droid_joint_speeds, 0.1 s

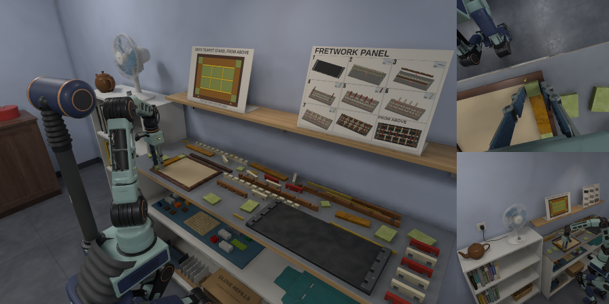R joints -49 16 -5 98 1 66 43, 363 329 28, 0 0 -100, 0 100 0, 40. Torso joints 118. Base. Camera -298 -830 694, 64 63 -43, 68 -73 -4

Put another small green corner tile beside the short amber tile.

[0.00, -0.04, 0.00, -0.11, -0.01, 0.16, 0.01, 0.71, 0.000, 0.000, 0.000, 0.00]
